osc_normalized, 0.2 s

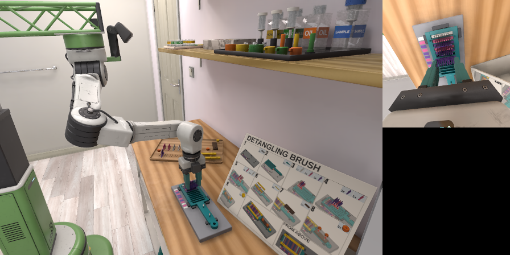R 644 -314 74, 0 0 -100, 100 6 0, 38. Base. Camera 412 -997 620, 30 87 -38, 94 -34 -4

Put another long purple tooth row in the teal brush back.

[0.004, -0.001, -0.051, 0.000, 0.000, 0.000, 0.30, 0.000, 0.000, 0.000]
